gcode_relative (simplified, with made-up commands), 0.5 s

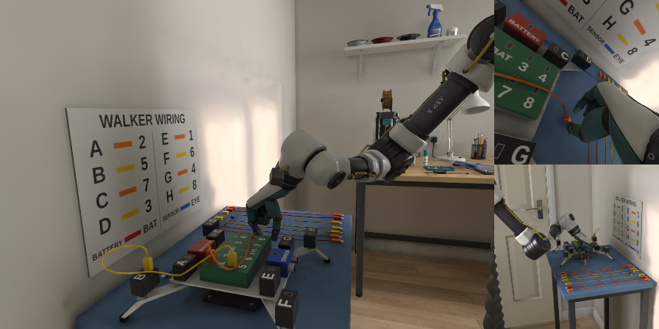R 389 -529 49, -12 4 -99, 29 -95 -7, 9, tips 15 30 125, 15 64 126, 7 43 74, -10 40 66, -21 39 59. Base. Camera 858 -81 324, -67 -72 -16, -73 68 -4

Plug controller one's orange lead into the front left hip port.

G91 G1 X-1.5 Y0.9 Z-19.8 A0.0 B0.0 C0.0 S8.8
